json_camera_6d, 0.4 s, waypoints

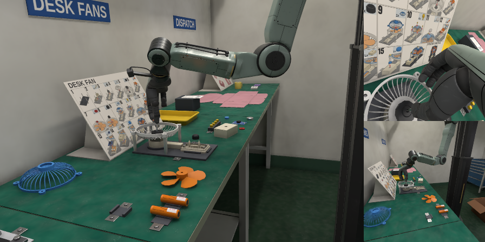R -97 -16 1045, 6 97 24, -20 -22 96, 44, tips 19 25 149, 31 88 150, 8 88 150, -13 48 80. Base. Camera 1156, -6 -97 -25
{"arm": {"position": [-0.097, -0.016, 1.045], "rotation": [-0.979, 0.099, -0.179, -0.197, -0.221, 0.955], "gripper": 0.044, "thumb": [0.019, 0.025, 0.149], "index": [0.031, 0.088, 0.150], "middle": [0.008, 0.088, 0.150], "ring": [-0.013, 0.048, 0.080]}, "base": [0.000, 0.000, 0.000]}

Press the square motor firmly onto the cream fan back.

{"arm": {"position": [-0.098, -0.035, 1.040], "rotation": [-0.979, 0.103, -0.177, -0.197, -0.240, 0.950], "gripper": 0.046, "thumb": [0.020, 0.024, 0.149], "index": [0.031, 0.088, 0.150], "middle": [0.008, 0.088, 0.150], "ring": [-0.013, 0.048, 0.080]}, "base": [0.000, 0.000, 0.000]}
